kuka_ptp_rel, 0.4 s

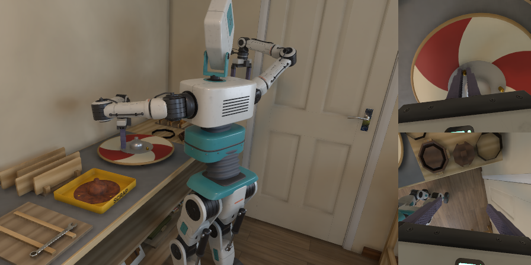R joints 16 126 -3 99 127 -98 6, 316 -478 359, 0 0 -100, 0 -100 0, 128. L joints 79 39 -87 85 -98 85 102, 522 220 50, 0 0 -100, 83 -55 1, 12. Torso joints 381. Base. Camera -810 904 684, 68 -64 -35, -67 -74 5

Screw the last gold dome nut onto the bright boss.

R: PTP_REL {A1 -0.14, A2 0.02, A3 0.09, A4 -0.04, A5 0.02, A6 0.03, A7 0.01}
L: PTP_REL {A1 -0.48, A2 -0.25, A3 -0.18, A4 -0.43, A5 -0.31, A6 -0.53, A7 -0.12}
L: GRIP(0.0)
